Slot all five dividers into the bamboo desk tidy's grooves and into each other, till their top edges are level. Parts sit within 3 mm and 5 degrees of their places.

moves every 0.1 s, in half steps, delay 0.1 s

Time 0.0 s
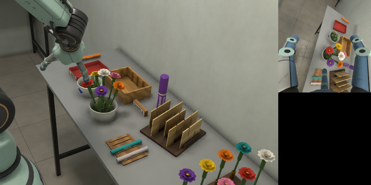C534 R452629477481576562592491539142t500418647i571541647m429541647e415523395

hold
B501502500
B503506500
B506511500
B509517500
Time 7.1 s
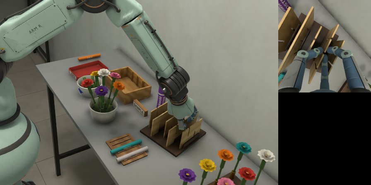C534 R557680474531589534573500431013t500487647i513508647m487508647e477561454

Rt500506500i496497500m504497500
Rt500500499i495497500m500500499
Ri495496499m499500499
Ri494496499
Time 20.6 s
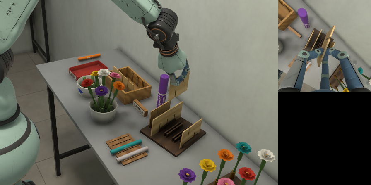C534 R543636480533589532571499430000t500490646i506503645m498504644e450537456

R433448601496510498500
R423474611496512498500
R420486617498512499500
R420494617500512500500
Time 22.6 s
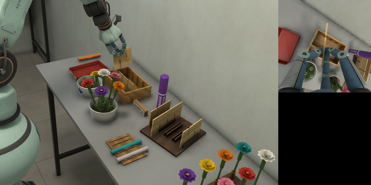C534 R489657556538589525555501416000t500490646i508501646m502505642e433539489

Rm521481478
hold
hold
R502498501i467486472m520481478
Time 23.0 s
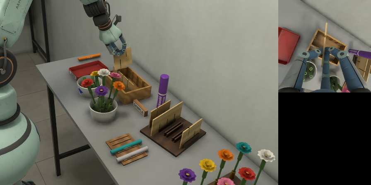C534 R489657556538589525555501416000t500490646i509500646m502505642e433539489

Re498504495
R500498500e494512490
Re490518484
Re487522480
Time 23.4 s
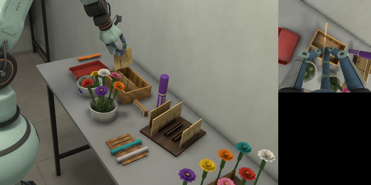C534 R490657556538589525555501416000t500490646i509500646m502505642e433540488

Re486526480
Re486528480
Re486530478
Re486530480
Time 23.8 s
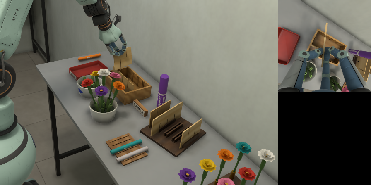C534 R489657556538589525555501416000t500490646i509500646m502505642e430546484

Rm520480479e487532480
Re487530480
R500500500e488528483
Ri468485472m519480478e491526487
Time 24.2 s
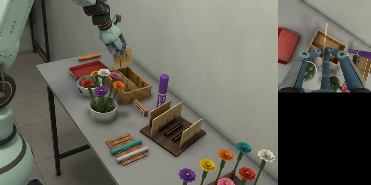C534 R489657556538589525555501416000t500490646i508501646m502504642e427552479

R500500500e492522489
Re495518491
hold
R500502500e499508497
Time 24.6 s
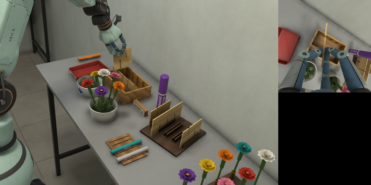C534 R489657556538589525555501416000t500490646i508501646m502504642e425557477

R500502500
hold
Rt501526483
Rt501526483
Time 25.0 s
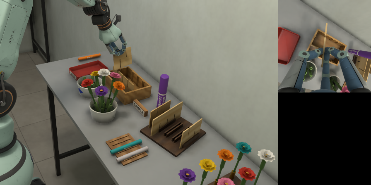C534 R489657556538589525555501416000t500490646i508501646m502504642e425558476

Rt501526483m519479478
R500498500t501526483
R500484500t501526483
R501464498t501526483m518479478
R505438494t501526483
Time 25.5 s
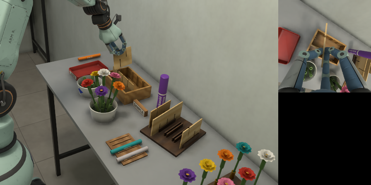C534 R489656556538589525555501416000t500490646i508501646m502504642e425558476

R515418483500502500500t501526483
R536414455501504503500t501526483
R556418427501506503500t501526483
R573432407502508501500t501526483
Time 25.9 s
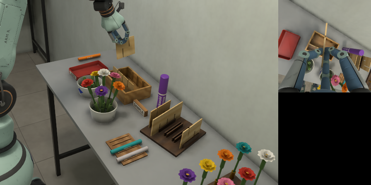C534 R493640551537589525554501416000t500490646i508500646m502504642e422555469

R579450398502508501500t501526483
R582464393504508502500t501526483
R583474390504508504500t501526483
R581486386504508504500t501526483
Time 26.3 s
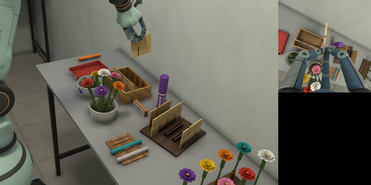C534 R510628530538589526549505413000t500490646i508500646m502504642e420553462

R580496383506506505500t501526483
R576506382510504507500t501526483
R574520381512504508500t501526483m518478478
R569540387512502508500t501526483
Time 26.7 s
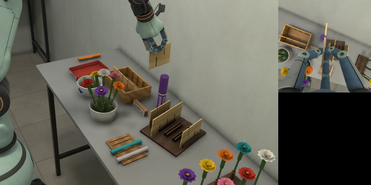C534 R528626505534589530544513411000t500489646i508500646m502504642e426554460

R563562395513502506500t501526483
R551590416509502504500t501526483
R538610436507500504500t501526483
R526620457505500503500t501526483
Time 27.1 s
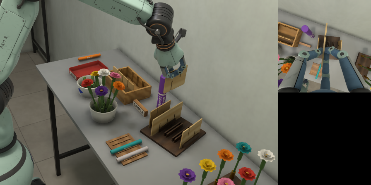C534 R542639483530588537542523412000t500489646i508500646m502504642e440559456

R514612476t501526484
R505594489t501526483
R499574497t501526484
R500554500
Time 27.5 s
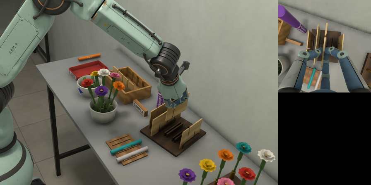C534 R546663476529587540542526413000t500489646i508500646m502504642e452566454

R500536500t501526483m518478478
R500522500t501526483
R499510502t501526483
Rt501526483
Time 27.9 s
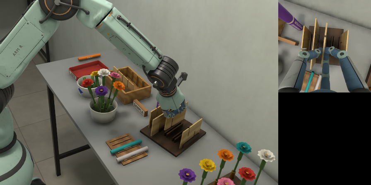C534 R546672476529587539542526413000t500489647i508500646m502503642e456568455

Rt501526483
Rt501526483
Rt501526483
Rt501526483
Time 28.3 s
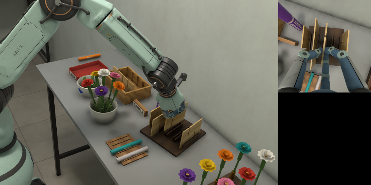C534 R546672476529587539542526413000t500489647i508500646m502503642e456568455

Rt501526483
Rt501526483m517478478
Rt501526483
Rt501526483
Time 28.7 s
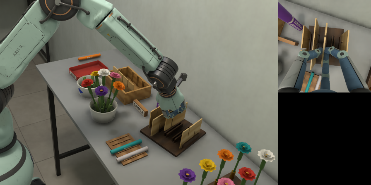C534 R546672476529587539542526413000t500489647i508500646m502503642e456568455

Rt501526483
R500504500t501526483
R500512500502498501500t501526483
R503518499502496501500t501526483
R503520499t501526483
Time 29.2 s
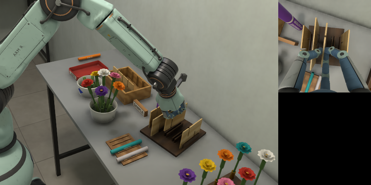C534 R546673477528587540542526413000t500489647i508500646m502503642e457569454

R500520500t501526483
R499522502t501526483
R500520500t501526483
R500516500t501526483
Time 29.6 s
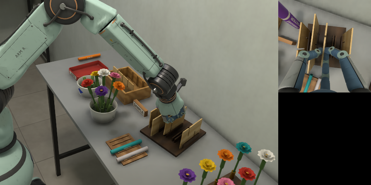C534 R546678477528587540543526414000t500489647i508500646m502503642e459571454

R500512500498498499500t501518490i478490484m514487487
R500508500496490496500t500504498i494497497m503496497
R500502500491482491500t500498500i501501500m499501500
R500498500487476487500t500496500i503502500m496501500
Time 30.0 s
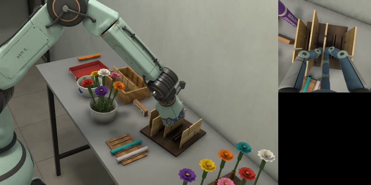C534 R546681477528587540546524415000t500489647i508501646m502504643e461572455

R501498503483472485500t500494499i505504499m492504501
R501498503483472485500t500492499i506506499m488504502
R502498501485474486500t500495500i505506500m488504503
R500498500488480488500t500499500i503505501m490502503
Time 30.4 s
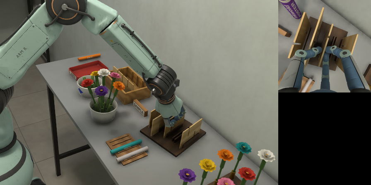C534 R546681477530589536564509424012t500482646i513504646m494507643e459571456

R500500500493486492500
R500500500m496501501
R500500500498498499500t500501500
Ri500501500
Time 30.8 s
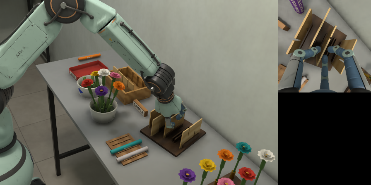C534 R546680477532589534572501431021t500480646i516509646m485509646e458571456

hold
hold
hold
hold
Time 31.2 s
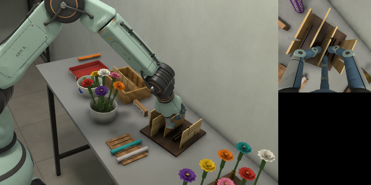C534 R546680477532589533573500431022t500481646i516509646m484510646e458570456

hold
hold
Rt500505500i496498500m504498500
hold
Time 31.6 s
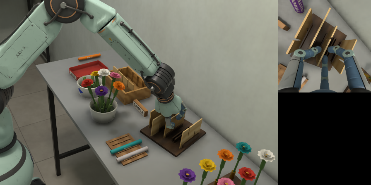C534 R546680477532589533572500431022t500481646i516510646m484510646e458570456

R500500500500498500500t500505500i496497500m504497500
Rt500505500i496497500m504497500
Rt500505500i496497500m504497500
Rt500505500i496498500m504498500
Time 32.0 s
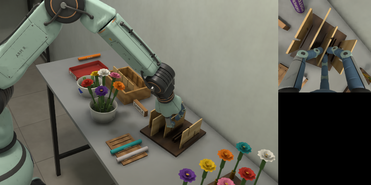C534 R546680477531589534573500432012t500487647i512507647m488507647e458571456

Rt500499500i495497500m505497500
Ri495497500m500500499
Rt500499499i495496499m499500499
Rt500507497i495496496m505496497
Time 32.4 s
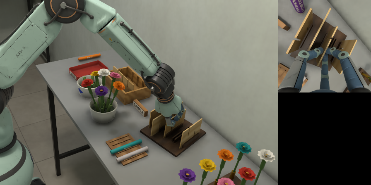C534 R546680477531589534573500432006t500487647i508505647m492506647e458571456

R498498499t500514494i488492491m514491492
R498486499t500520490i482488485m522487486
R500470500t500519489i480487484m521487484
R500442500
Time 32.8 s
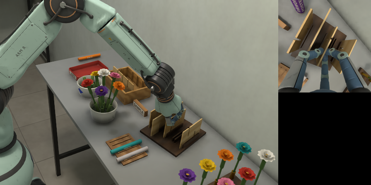C534 R546679477531589534573500432000t500490647i505504646m494504645e458570456

R501412498
R500384500
R499370502
R494366508499502502500
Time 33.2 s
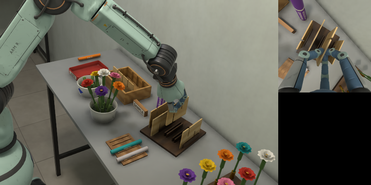C534 R546661477532589534573500432000t500490646i505504646m495504645e450564456

R485372522498504499500
R464394551498506499500
R444420582498508499500
R431452600497510496500
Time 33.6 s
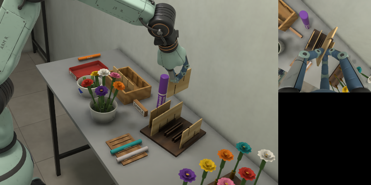C534 R542634482533589532571499430000t500490646i505504646m495504645e437557457

R423474611497510496500
R422488613496510498500
R420494617498510499500
R418498616500510500500
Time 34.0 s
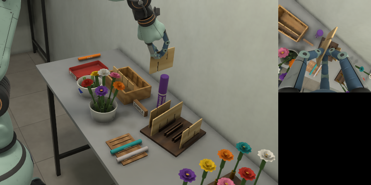C534 R526627505537589527566495425000t500490646i505504646m495504645e423553460

R418502616502510501500
R420504617502510501500
R422512613504508502500
R424530610504508504500
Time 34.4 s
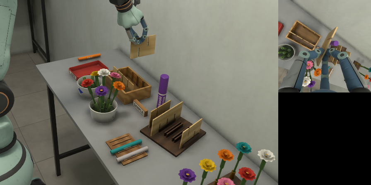C534 R507627530539589523560495420000t500490646i505504646m495504645e418552461

R427550602504508504500
R445576580
R462594555504502502500
R479590530
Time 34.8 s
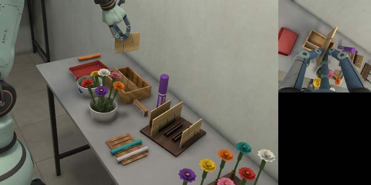C534 R492637551539589523556497417000t500490646i505504646m495504645e421555469

R492576512
R498556504
R500540500
R501524498
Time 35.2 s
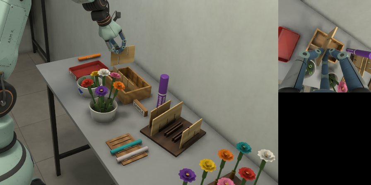C534 R489654556538589524555498417000t500490646i505504646m495504645e424558476

R499514497
R498506499
hold
hold
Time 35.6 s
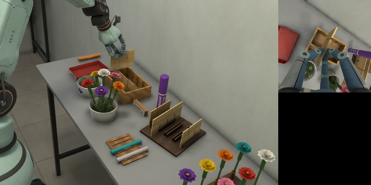C534 R489658555538589524555498417000t500490646i505504646m495504645e425558477

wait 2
R501502498503500499500
R501506498505500498500
R501510498509498500500
R501512498509498500500
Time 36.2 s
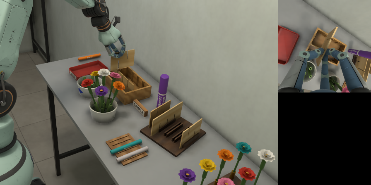C534 R489658555539589525555500417000t500490646i505504646m495504645e425558476

R501516498
R500524500503500499500
R500526500
R500524500
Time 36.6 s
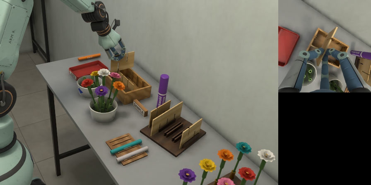C534 R489662555539587530556503417000t500490646i505504646m495504645e426559476

R500524500
R500522500m519488485
R500516500
hold
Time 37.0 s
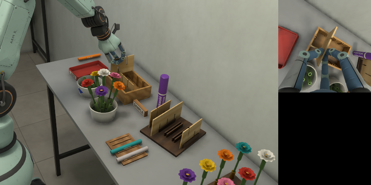C534 R489666555539587530556504417000t500490646i505504646m495504645e427560478

hold
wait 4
R502504501
R502506501
R502510501
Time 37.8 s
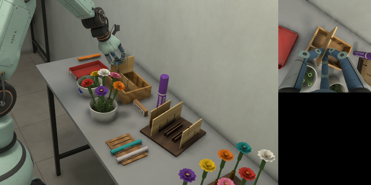C534 R489667555539587530556504417000t500490646i505504646m495504645e427560479

R500514500
R500516500
R500518500
R500524500
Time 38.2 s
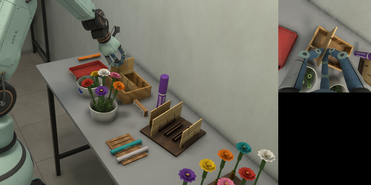C534 R489669555539587530556504417000t500490646i505504646m495504645e428561479

R500526500502502501500
R500524500
R501520498500500500500
hold
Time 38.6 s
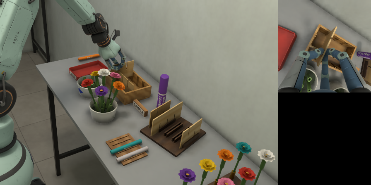C534 R489674555539587531555505417000t500490646i505504646m495504645e429562481

R500506500
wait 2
Rt500509495i489493493m510493494
R500502500t500499500i499500500m501500500
R501500498t500498500i502501500m498501500
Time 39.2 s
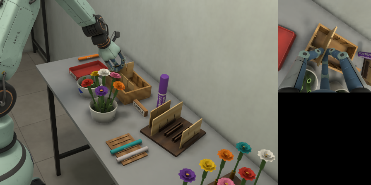C534 R489675555539587531555504417000t500489646i506504646m495505645e430562482

R501498498t500496500i503502500m497502500
R501488498i503502499m497502499
R500476500
R500464500
